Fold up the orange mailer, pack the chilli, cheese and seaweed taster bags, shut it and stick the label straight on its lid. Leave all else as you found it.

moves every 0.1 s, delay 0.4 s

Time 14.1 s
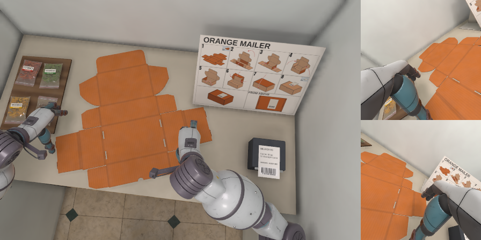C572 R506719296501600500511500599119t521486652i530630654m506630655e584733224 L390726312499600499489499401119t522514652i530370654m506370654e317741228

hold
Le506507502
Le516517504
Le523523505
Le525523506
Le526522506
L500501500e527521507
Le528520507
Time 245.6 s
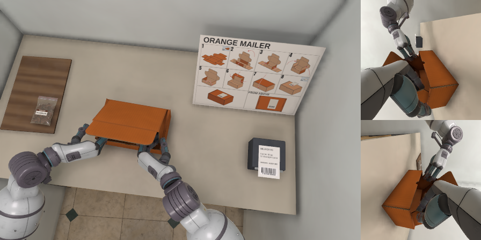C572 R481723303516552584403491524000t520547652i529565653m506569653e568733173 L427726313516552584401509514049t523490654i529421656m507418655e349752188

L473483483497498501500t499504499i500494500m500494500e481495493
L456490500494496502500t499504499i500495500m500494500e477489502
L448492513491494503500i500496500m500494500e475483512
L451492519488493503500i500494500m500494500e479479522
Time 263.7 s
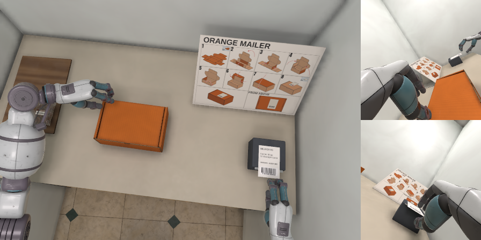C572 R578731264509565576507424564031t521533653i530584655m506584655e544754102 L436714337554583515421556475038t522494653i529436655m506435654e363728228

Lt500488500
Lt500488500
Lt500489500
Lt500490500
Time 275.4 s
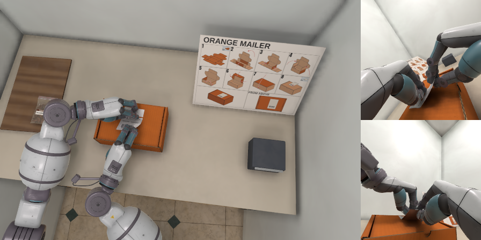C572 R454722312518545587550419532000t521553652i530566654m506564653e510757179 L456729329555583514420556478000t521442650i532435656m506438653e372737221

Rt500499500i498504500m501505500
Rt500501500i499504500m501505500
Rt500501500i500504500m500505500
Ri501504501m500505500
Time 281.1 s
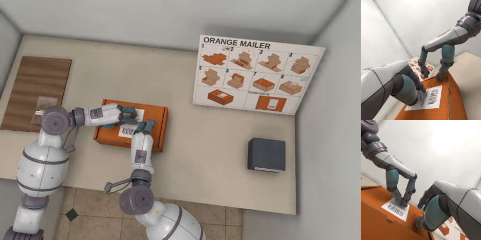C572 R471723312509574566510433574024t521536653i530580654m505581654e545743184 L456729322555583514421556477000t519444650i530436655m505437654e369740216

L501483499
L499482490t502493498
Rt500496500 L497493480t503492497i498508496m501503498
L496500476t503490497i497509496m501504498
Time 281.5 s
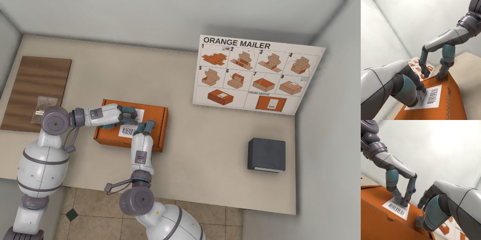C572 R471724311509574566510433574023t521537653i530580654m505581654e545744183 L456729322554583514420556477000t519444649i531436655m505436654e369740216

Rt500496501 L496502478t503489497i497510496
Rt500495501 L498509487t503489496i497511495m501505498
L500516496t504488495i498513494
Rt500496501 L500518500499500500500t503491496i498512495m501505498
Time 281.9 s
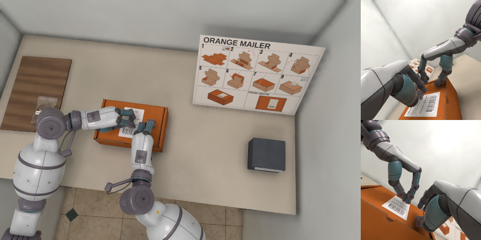C572 R471724312509575566510433574023t522537652i530580654m505581654e545744183 L455724317554583514420556477000t520444649i533437654m505437653e367741215

L500517500t502498499i499506498m500502499
Rt500495501 L500511500t501505502i499501500m499500500
Rt500495501 Li499506499m500501500
Rt500495501 Lt502505502
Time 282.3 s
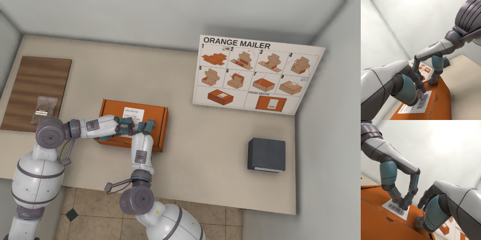C572 R471724312509574566510433574024t522536653i530580654m505581654e545744183 L455728312554583514420556477000t519442649i532436654m505437654e364744209

Rt499495502 L501506502t502504502m501503500
L501501501
L500494501
L500487501i499504498m500501499
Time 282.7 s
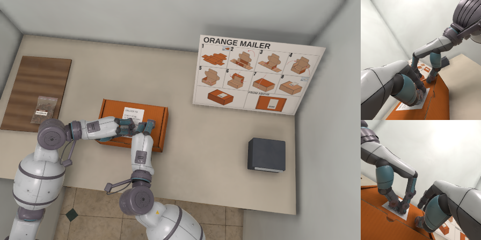C572 R471723311509574566510433574024t522536653i530580654m505581654e545744183 L454730311554583514421556477000t519442649i531435656m505436654e364745208

L500483501t503499501i498504498m501501499e503496507
Rt500494501 L500483501t503498500i498504497
L501485501t503496500i499504498m501501499
L500491501t504495499i499505497m500502498
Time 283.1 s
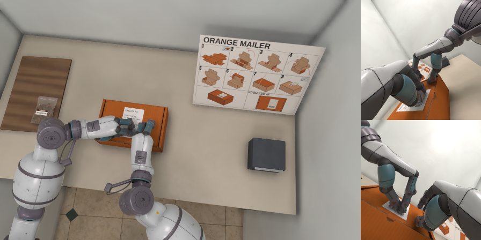C572 R471723311509575566510433574024t521537654i530580654m505581654e545744183 L454728312554583514420556477000t519446650i531437655m505437655e364745209

Rt499494500 L500498500t504494499i500506497
Lt503498499i500503498m500501499
Rt499493500 Lt502504501i501500500m500499500
Li500499500
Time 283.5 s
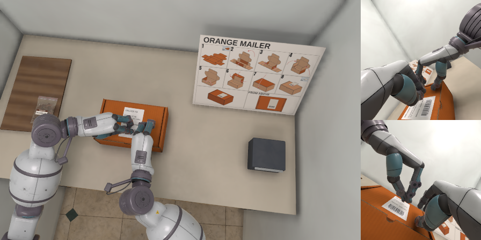C572 R471723311509575566510433574024t521536654i530580654m505581654e545744184 L454721312554583514420556477000t519446651i530437655m506437655e365743212

Li500499500
L500501501t502502500
Lt502502500i501498500
Rt500494502 L500501501i501497500m500501500
Li501497500
Li501496500
Lt501501500
R500496501t500489501i500504500m500504500 L492495498501495504500t501504501i502493502m500498500
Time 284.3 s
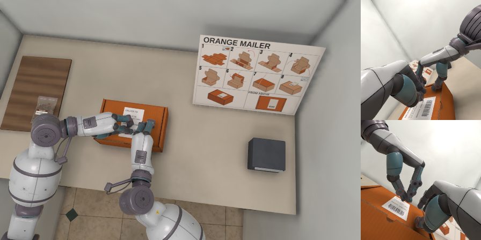C572 R471723312509574566510433574025t521535653i530580654m505581654e545744184 L454721312554583514420556477000t518449651i531439654m506435654e365743212

R500482501t500484501i500508500m500507500e502493510 L479485494503486510500t501513501i502484502m500491500
R499471494t499483500i500509500m500508500e503491511 L470477490505480515500t501523502i501478502m500477501
R496470482t500495499e502495506 L468475488506478517500t501523501i501474500m500481500
R494476474t500503499 L468476488506478517500t501515500i499481499m500485499e481493499
R494477473t500506499 L469477489505478516500t501506500i498490499m500493499
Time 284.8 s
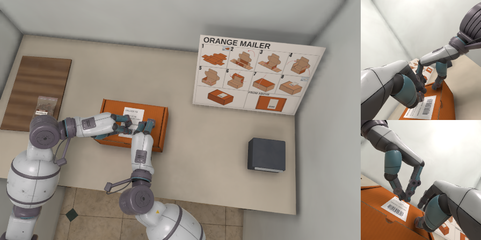C572 R471722312509575566510434574032t522530654i530582654m505583654e544744184 L452719311549585517419552473000t518451651i532438655m506435655e363743211

R495477473 L477482493504483513500t501501500
R494479473 L489493497502492507500i499500499
R495483480t500501500 L497499500500498502500
R498492491 Lt501499500m500499500
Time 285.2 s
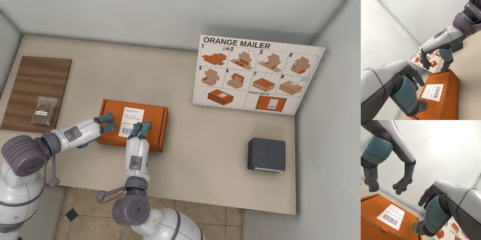C572 R469710303509574566510433574047t521522653i530590654m505590654e545741187 L436709307518591537421536450043t520475652i532410656m506414654e352740209

R500498498 Lt501499501i499501500
Re503498502
hold
hold
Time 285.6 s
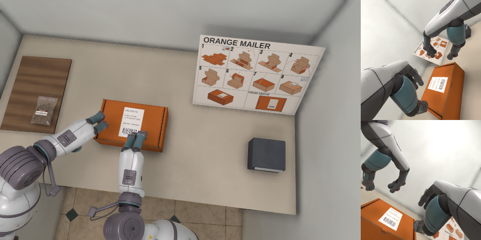C572 R467702293509574566510433574044t521525653i530590654m505590654e544742187 L431705306506591540425531441045t520475653i531409655m506411654e349738211

hold
hold
hold
hold
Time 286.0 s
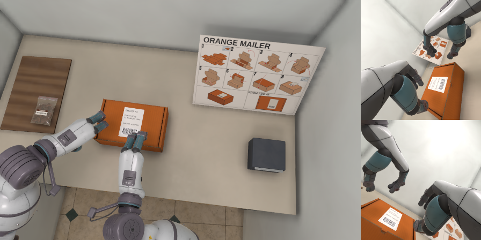C572 R467702293509575566510433574044t521525653i530590654m505590654e545741187 L431705306506591540425530442044t521474653i530410655m506410654e349738211

hold
hold
hold
hold
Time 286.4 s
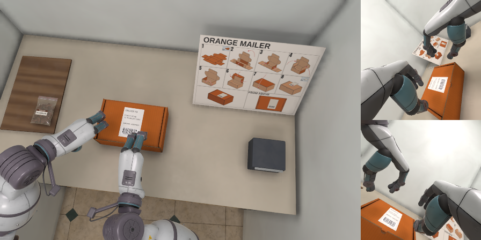C572 R467702293509575566510433574044t521525653i530590654m505590654e544741187 L431705306506591540425530442044t521474654i530410655m506410654e349738211

hold
hold
hold
hold
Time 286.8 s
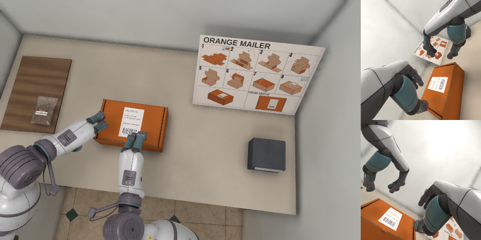C572 R467702293509575566510433574044t521525653i530590654m505590654e544741187 L431705306506591540425530442044t521474654i530410655m506410654e349738211

done
